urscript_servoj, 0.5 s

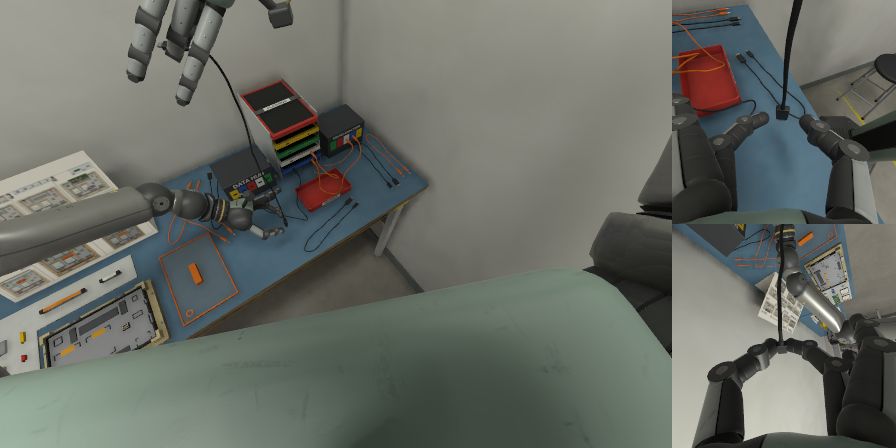R joints 135 22 -105 99 -34 35 24, 504 123 593, 9 66 -75, -99 13 -1, 5, tips 0 -15 143, 23 77 145, 0 8 143, -23 78 145. L joints 68 50 -102 92 -27 29 131, 496 91 126, -5 -82 -57, -100 6 0, 34, tips 0 27 145, 23 -101 131, 0 -25 147, -23 -103 129. Torso joints 889. Base. Camera 120 -11 757, 47 -9 -88, -19 -98 0
servoj([2.3561, 0.3869, -1.8365, 1.7299, -0.6000, 0.6125, 0.4152]) # right
rq_move(245) # right
set_thumb([0.000, -0.015, 0.143]) # right
set_index([0.023, 0.077, 0.145]) # right
set_middle([0.000, 0.008, 0.143]) # right
set_ring([-0.023, 0.078, 0.145]) # right
servoj([1.1868, 0.8726, -1.7889, 1.6099, -0.4694, 0.5059, 2.2855]) # left
rq_move(186) # left
set_thumb([0.000, 0.027, 0.145]) # left
set_index([0.023, -0.101, 0.131]) # left
set_middle([0.000, -0.025, 0.147]) # left
set_ring([-0.023, -0.103, 0.129]) # left
set_torso([0.889])
set_base([0.000, 0.000, 0.0000])

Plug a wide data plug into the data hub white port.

servoj([2.3578, 0.3864, -1.8357, 1.7292, -0.6008, 0.6141, 0.4160]) # right
rq_move(255) # right
set_thumb([0.000, 0.018, 0.123]) # right
set_index([0.023, 0.078, 0.145]) # right
set_middle([0.000, -0.038, 0.098]) # right
set_ring([-0.023, 0.078, 0.144]) # right
servoj([1.1933, 0.8531, -1.7981, 1.6214, -0.4522, 0.4830, 2.3082]) # left
set_index([0.023, -0.104, 0.128]) # left
set_torso([0.888])
set_base([0.000, 0.000, 0.0005])
